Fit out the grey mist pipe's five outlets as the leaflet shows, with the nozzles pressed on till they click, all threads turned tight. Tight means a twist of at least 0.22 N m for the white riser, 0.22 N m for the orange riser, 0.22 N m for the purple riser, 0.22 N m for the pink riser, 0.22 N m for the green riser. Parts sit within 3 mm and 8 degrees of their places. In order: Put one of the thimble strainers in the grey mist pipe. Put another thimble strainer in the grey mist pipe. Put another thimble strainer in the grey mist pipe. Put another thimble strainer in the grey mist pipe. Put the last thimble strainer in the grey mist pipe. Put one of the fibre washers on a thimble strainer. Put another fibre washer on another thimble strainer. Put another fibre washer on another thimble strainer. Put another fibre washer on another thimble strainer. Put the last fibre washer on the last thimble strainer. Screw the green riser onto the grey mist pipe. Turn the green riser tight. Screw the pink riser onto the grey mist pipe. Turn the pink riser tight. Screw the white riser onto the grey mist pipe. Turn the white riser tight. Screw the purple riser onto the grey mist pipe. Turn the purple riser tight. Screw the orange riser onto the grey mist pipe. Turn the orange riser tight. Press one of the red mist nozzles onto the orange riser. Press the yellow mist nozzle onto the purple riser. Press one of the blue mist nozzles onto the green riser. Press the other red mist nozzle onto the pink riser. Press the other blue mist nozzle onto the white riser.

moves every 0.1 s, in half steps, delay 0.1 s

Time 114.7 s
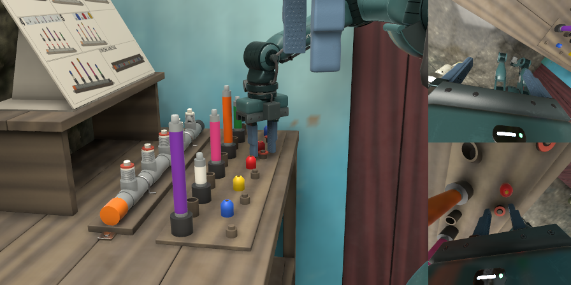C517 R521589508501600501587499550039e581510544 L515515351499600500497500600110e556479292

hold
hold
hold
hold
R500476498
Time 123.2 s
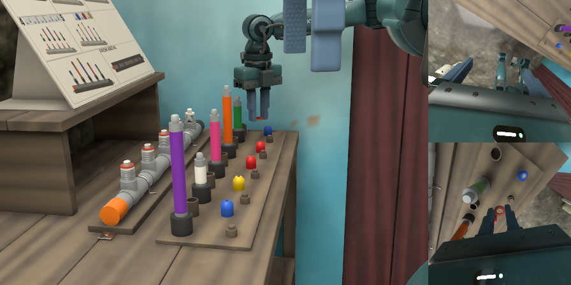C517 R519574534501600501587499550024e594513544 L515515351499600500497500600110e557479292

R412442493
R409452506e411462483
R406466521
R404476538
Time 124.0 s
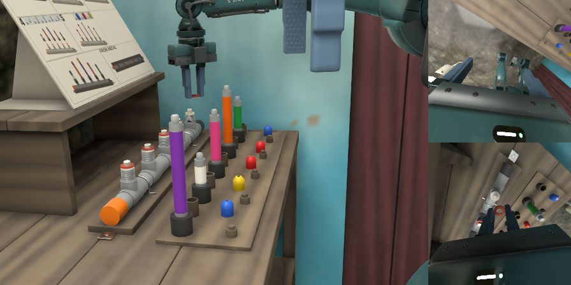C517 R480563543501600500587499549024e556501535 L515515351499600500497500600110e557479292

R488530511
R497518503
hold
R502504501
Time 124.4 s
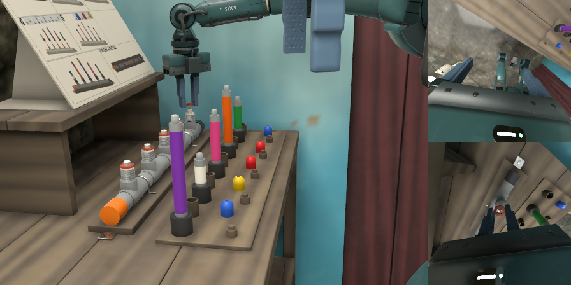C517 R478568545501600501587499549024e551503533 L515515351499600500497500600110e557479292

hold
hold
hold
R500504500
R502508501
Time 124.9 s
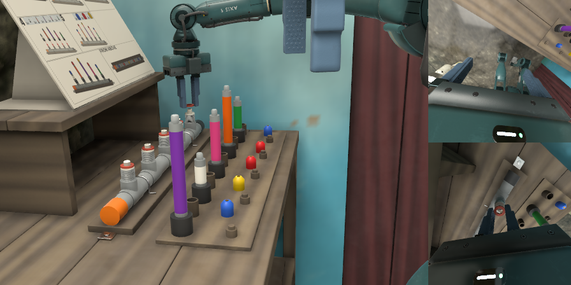C517 R478569545501600501587499549024e551504533 L515515351499600500497500600110e556479292

R502512501
R500516500
R498516500
R500512500
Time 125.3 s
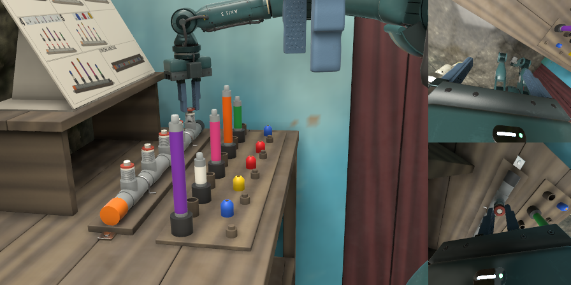C517 R479572545501600501587499549024e551505533 L515515351499600500497500600110e556479292

R500506500
hold
hold
R500502500500500500515
hold
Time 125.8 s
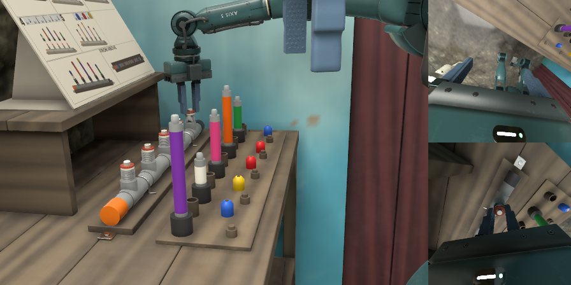C517 R478572545501600501587499549024e551505533 L515515351499600500497500600110e556479292

hold
hold
R500500500
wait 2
R502482500
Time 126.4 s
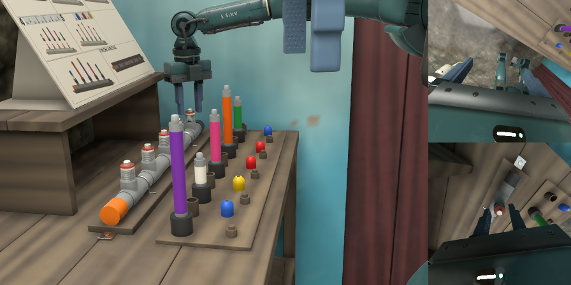C517 R478573545501600501587499549039e551505533 L515515351499600500497500600110e556479292

R506462499500498500497
R524446498500492500500
R543440498500486500500
R561444495498484499500
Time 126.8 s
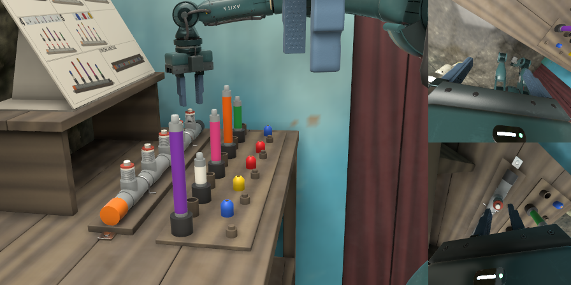C517 R481565545501600501585499552036e555503535 L515515351499600500497500600110e557479292

R572452492500480498500
R581468492500480500500
R581484492500482500500
R571506495500484498500
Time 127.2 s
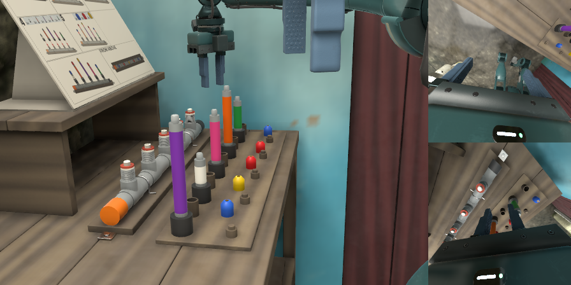C517 R496555543500600501577499563036e571503541 L515515351499600500497500600110e556479292

R554522495500488498500
R532528496500492498500
R514526499
R504518499
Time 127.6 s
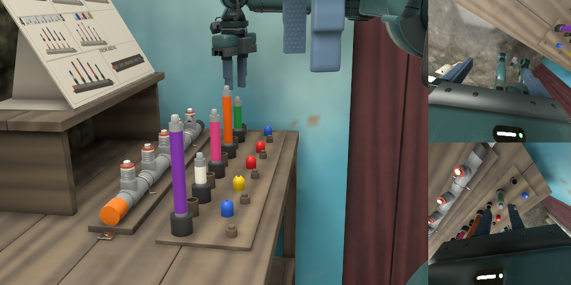C517 R508558542501600501571499570036e582508544 L515515351499600500497500600110e556479292

R502508500
R500502500
hold
hold
R500524500
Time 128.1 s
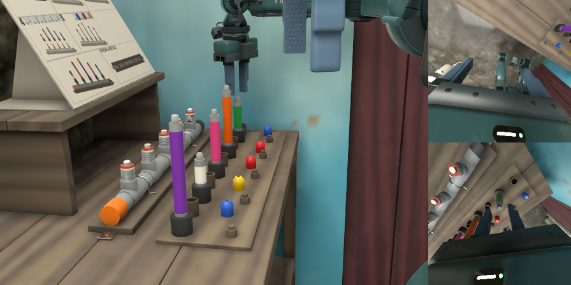C517 R508561542501600501571499571036e583508544 L515515351499600500497500600110e557479292

R500548500498500500500
R500556500
R500552500
R500540500
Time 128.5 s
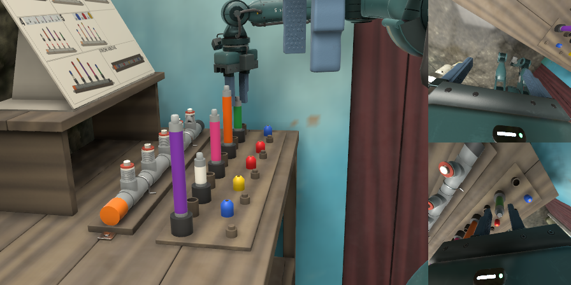C517 R508569542501600500571499571036e583509544 L515515351499600500497500600110e556479292

R500526500
R500512500
hold
hold
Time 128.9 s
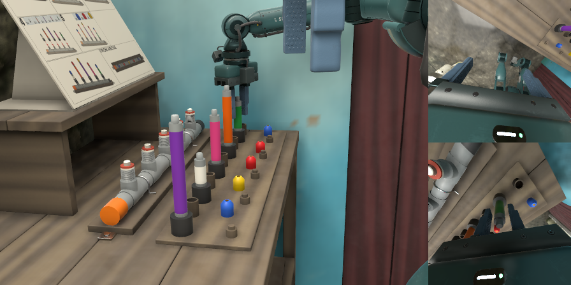C517 R509575542501600500571499571036e582509544 L515515351499600500497500600110e556479292

R500500500500500500465
hold
hold
hold
hold
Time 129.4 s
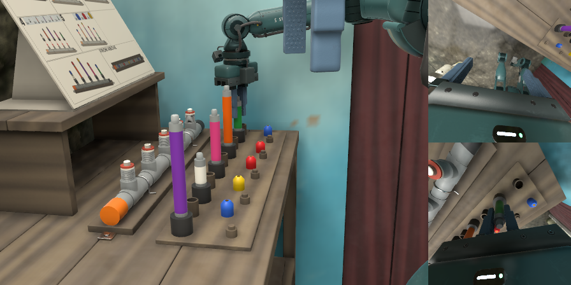C517 R509575542501600500571500571020e582509544 L515515351499600500497500600110e556479292

hold
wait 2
R498478500
R494454501500498500500
R478434501500492500500
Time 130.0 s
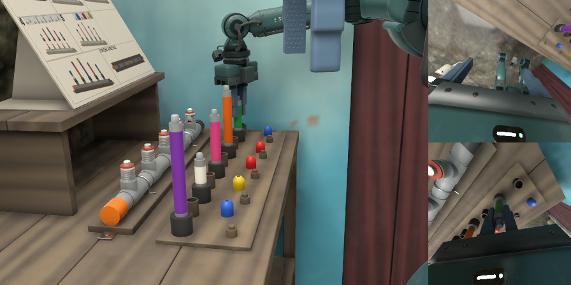C517 R509575542501600500571499571019e582509544 L515515351499600500497500600110e556479292

R460422504500486500500e461474493 Le500500500
R446420505500482500500
R437426505502480500500
R429440505502480500500
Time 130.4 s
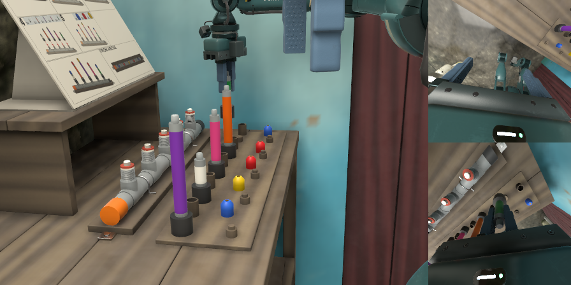C517 R502560543501600500565500576019e575504542 L515515351499600500497500600110e556479292

R425454506500482500500
R429480505500486500500
R437504505500490502500
R458522504500492502500
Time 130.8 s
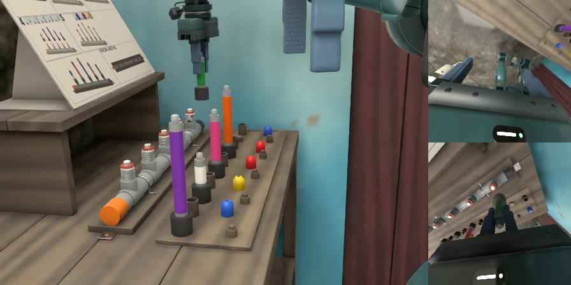C517 R485548544502600500553499585019e558498536 L515515351499600500497500600110e556479292

R478530503
R492524502
R498514500
R500506500
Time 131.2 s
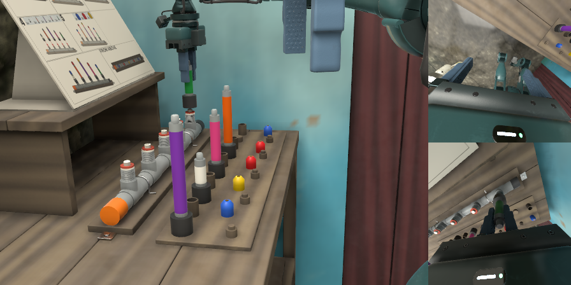C517 R479553545501600500550500587019e552499533 L515515351499600500497500600110e556479292

hold
R500502500
hold
hold
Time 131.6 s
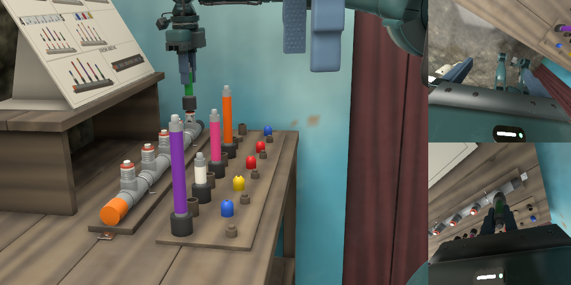C517 R478554545501600500550500587019e552499533 L515515351499600500497500600110e556479292

hold
R500502500
R498504500
R498506500
R500508500
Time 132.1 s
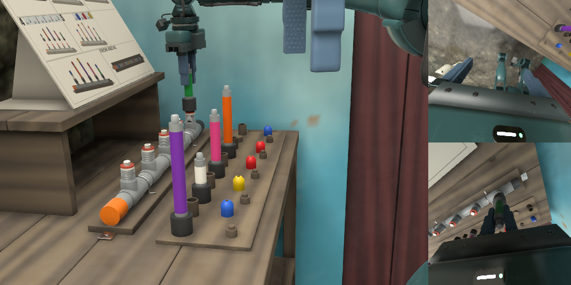C517 R478554545501600500550500587019e552500533 L515515351499600500497500600110e556479292

R502508500
R500508502
R500508500
R498508499
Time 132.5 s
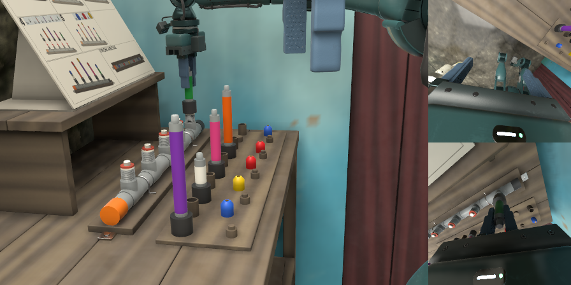C517 R478556545501600500550500587019e552500533 L515515351499600500497500600110e556479292

R498510500
R500514500e496496499
R500512500
R500508500
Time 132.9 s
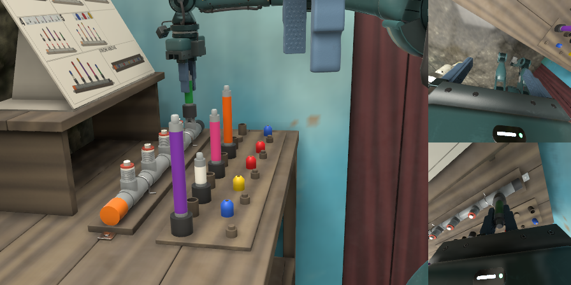C517 R478559545501600500550500587019e552500533 L515515351499600500497500600110e556479292

hold
hold
R500506500500544500500
R500506500500588500500
R500506500500604500500
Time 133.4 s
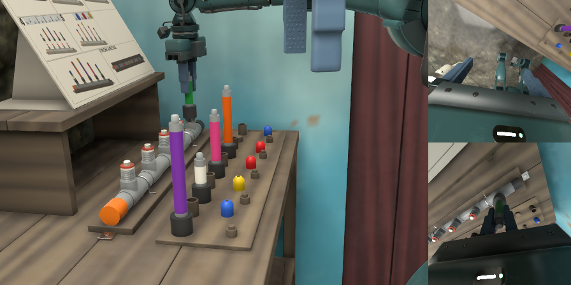C517 R478559545501600500561499579019e552500533 L515515351499600500497500600110e556479292

R500506500500606500500
R500506500500606500500
R500506500500608500500
R500506500500608500500e502494500
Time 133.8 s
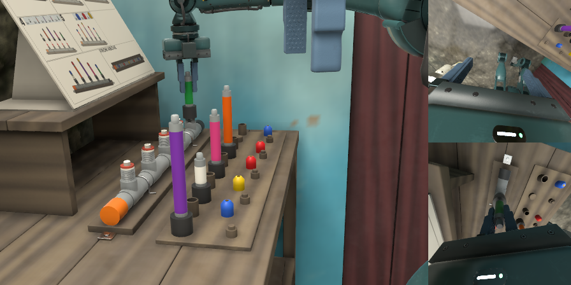C517 R478559545501600500599499513019e552500533 L515515351499600500497500600110e556479292

R500506500500606500500
R500506500500606500500
R500506500500606500500
R500506500500608500500
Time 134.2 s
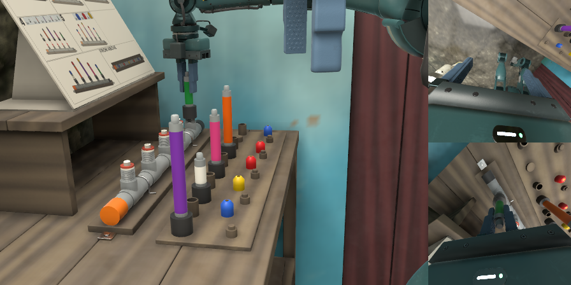C517 R478559545501600500584500446019e552499532 L515515351499600500497500600110e556479292

R500506500500608500500
R500506500500606500500e502494500
R500506500500606500500
R500506500500606500500
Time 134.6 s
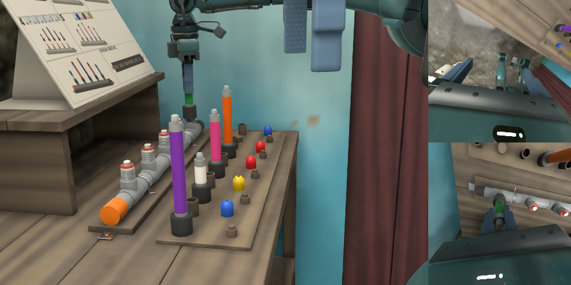C517 R478559545500600500519500402019e552499532 L515515351499600500497500600110e556479292

R500506500500608500500
R500506500500608500500
R500506500500608500500
R500506500500606500500e500492498
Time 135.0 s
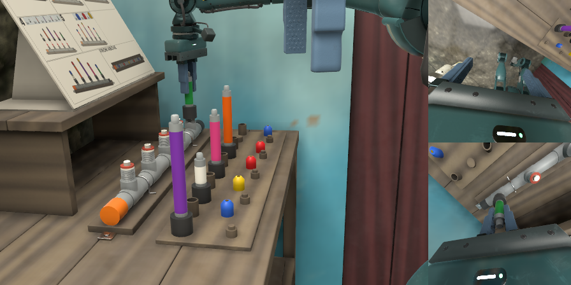C517 R478559545501600501443501418019e552499532 L515515351499600500497500600110e556479292

R500506500500606500500
R500506500500606500500
R500506500500608500500
R500506500500608500500
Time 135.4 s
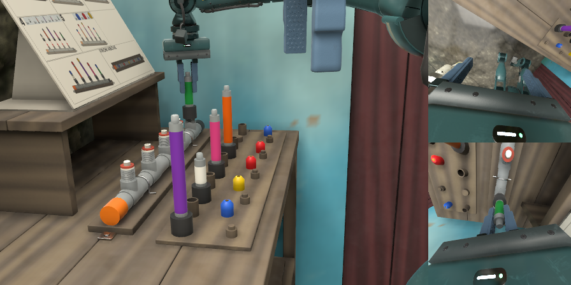C517 R478559545501600501400501493019e551497532 L515515351499600500497500600110e556479292

R500506500500606500500
R500506500500606500500
R500506500500606500500
R500506500500608500500
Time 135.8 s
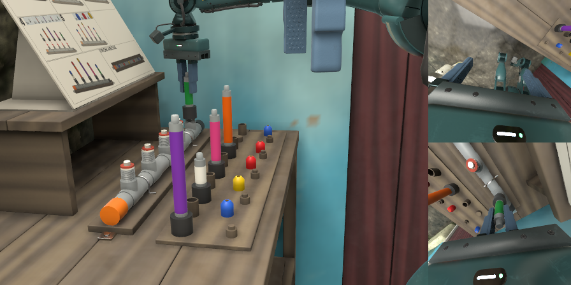C517 R478559545501600500426500567019e551497532 L515515351499600500497500600110e556479292

R500506500500602500500
R500506500500562500500
R500506500500522500500
hold
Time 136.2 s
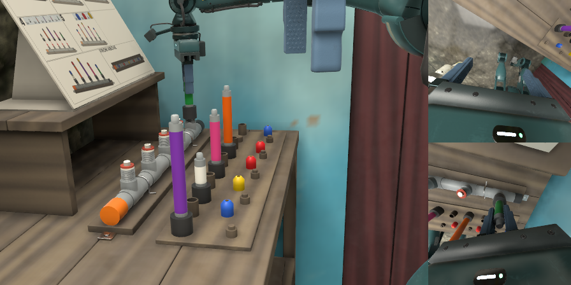C517 R478559545501600500483500598019e551497532 L515515351499600500497500600110e556479292

hold
R500506500500478500510
R500506500500452500500
R500502500500424500500
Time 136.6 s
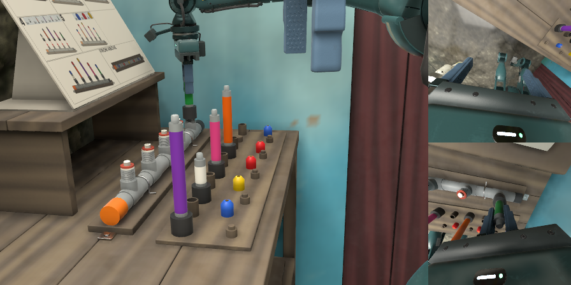C517 R478559545501600500483500598019e551497532 L515515351499600500497500600110e556479292

R500500500500404500500
R500500500500394500500
R500500500500390500500
R500500500500392500500
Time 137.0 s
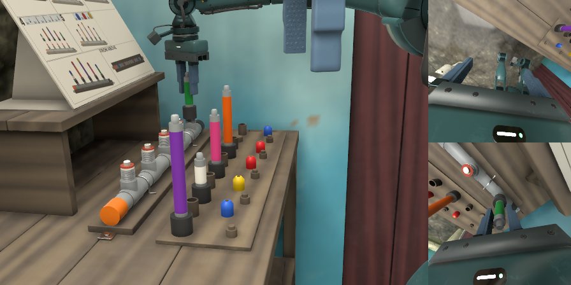C517 R478560545501600500422501562029e551499532 L515515351499600500497500600110e556479292

R500500500500392500500
R500500500500392500500e500498500
R500500500500390500500
R498500500500392500500
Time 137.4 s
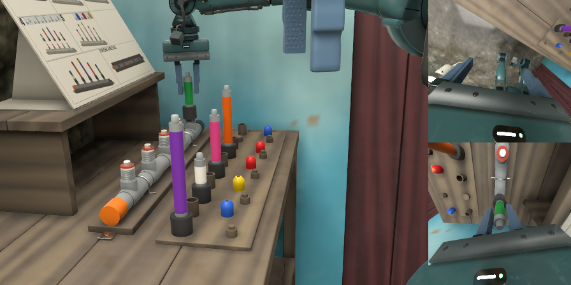C517 R478560545501600501401501485029e552499532 L515515351499600500497500600110e556479292

R500502500500392500500
R500500500500392500500
R500500500500392500500
R500500500500392500500e502496500
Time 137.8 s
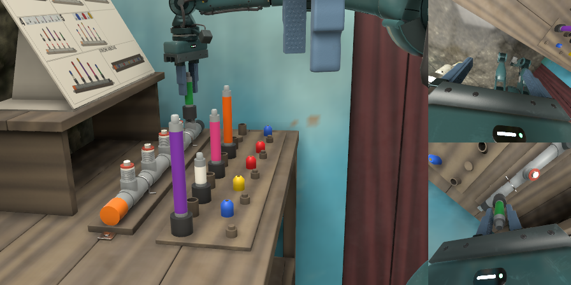C517 R478560545501600501444501417029e552500533 L515515351499600500497500600110e556479292

R500500500500392500500
R500498498500390500500
R502500500500390500500
R502500500500392500500
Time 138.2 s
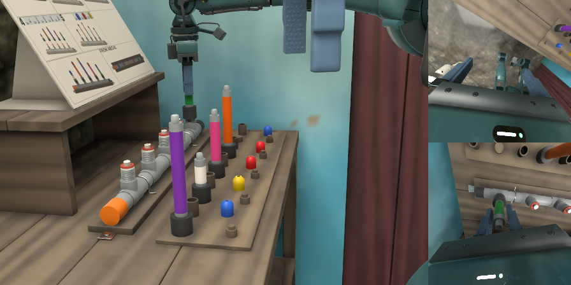C517 R478560545500600501523500403029e552500533 L515515351499600500497500600110e556479292

R500500500500392500500
R498500500500392500500
R500502502500392500500
R500500500500392500500e498494499
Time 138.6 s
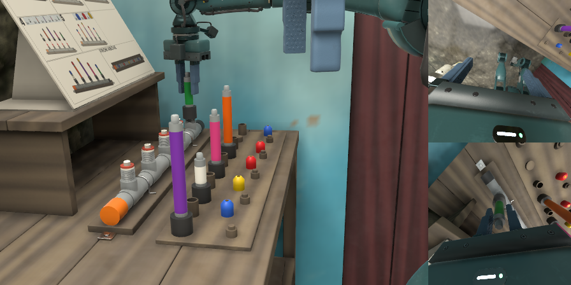C517 R478560545500600500587500451029e552501533 L515515351499600500497500600110e556479292

R500500500500390500500
R500498500500392500500
R502500500500392498500
R500500500500390500500
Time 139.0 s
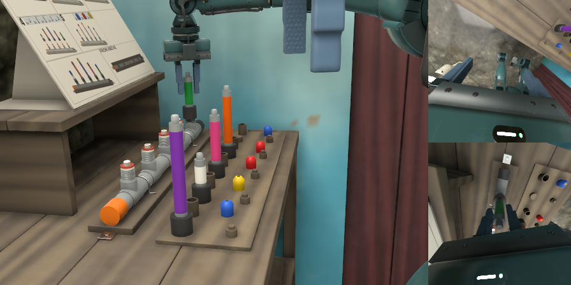C517 R478560545500600500598500521029e552501533 L515515351499600500497500600110e556479292

R498500500500394500500
R500502500500416500500
R500500500500444500471
R500500500500486500500
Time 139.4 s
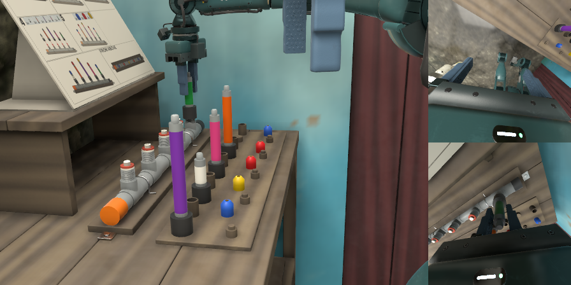C517 R478560545501600500549500587029e552502533 L515515351499600500497500600110e556479292

R500500500500530500500
R500502500500568500500e502494500
R500502500500594500500
R500502500500604500500
